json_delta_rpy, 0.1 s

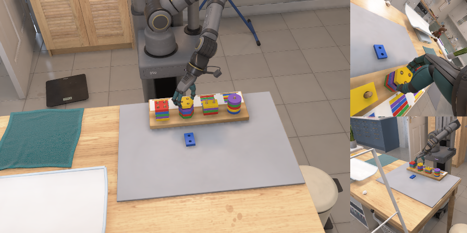R 412 71 851, -2 -1 -100, 52 -86 0, 45, tips 13 9 104, 18 67 105, 3 67 105. Base. Camera 1455 -11 1813, -71 3 -70, 9 99 -5

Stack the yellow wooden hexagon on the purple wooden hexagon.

{"arm": {"position": {"x": -0.4, "y": 0.2, "z": -1.3}, "grip": 0.38}}
